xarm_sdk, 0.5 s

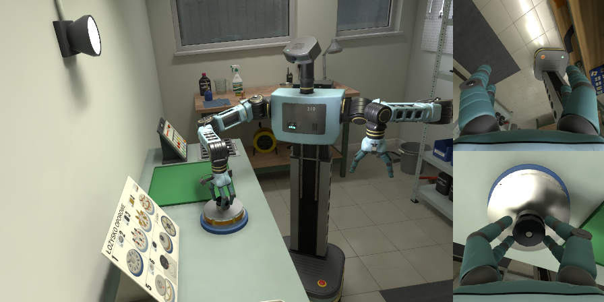R 530 -234 96, 0 0 -100, -55 -84 0, 48, tips 19 -32 131, 19 32 131, -19 32 131, -19 -32 131. L 331 301 207, 0 0 -100, 0 -100 0, 112, tips 19 66 131, 19 -66 131, -19 -66 131, -19 66 131. Base. Camera 1500 289 783, -82 -41 -40, -41 91 -8
right.set_servo_cartesian([530.5, -233.7, 96.2, 179.9, 0.1, -33.3])
right.set_gripper_position(366)
right.move_thumb(18.9, -32.0, 131.1)
right.move_index(18.6, 32.3, 131.4)
right.move_middle(-18.6, 32.2, 130.7)
right.move_ring(-18.6, -32.2, 130.8)
left.set_servo_cartesian([330.6, 300.7, 207.5, -180.0, 0.1, 0.0])
left.set_gripper_position(850)
left.move_thumb(18.6, 66.1, 131.0)
left.move_index(18.6, -66.1, 131.0)
left.move_middle(-18.6, -66.1, 131.0)
left.move_ring(-18.6, 66.1, 131.0)
base.move(0.0, 0.0, 0.0)

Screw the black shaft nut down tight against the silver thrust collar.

right.set_servo_cartesian([530.3, -233.2, 96.2, 179.9, 0.3, 33.2])
right.move_thumb(19.0, -31.9, 131.2)
right.move_index(18.6, 32.2, 131.4)
right.move_middle(-18.6, 32.5, 130.7)
right.move_ring(-18.6, -32.8, 130.8)
left.set_servo_cartesian([330.5, 300.5, 207.6, -180.0, 0.1, 0.0])
base.move(0.1, 0.0, 0.0)
